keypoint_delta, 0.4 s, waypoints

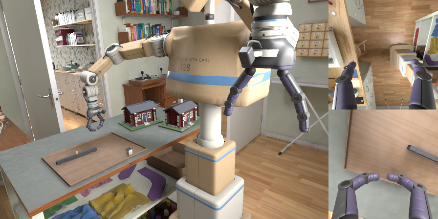R -418 490 1225, 1 100 0, -49 0 -87, 15, tips 0 -16 130, 0 15 131. L 185 157 424, 0 100 0, -71 0 71, 126, tips 0 75 146, 0 -74 147. Base. Camera 575, -2 30 95, 100 5 0

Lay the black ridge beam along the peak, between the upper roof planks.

R477518423478501510520501492t500500500i500499499 L500500500 B500500500
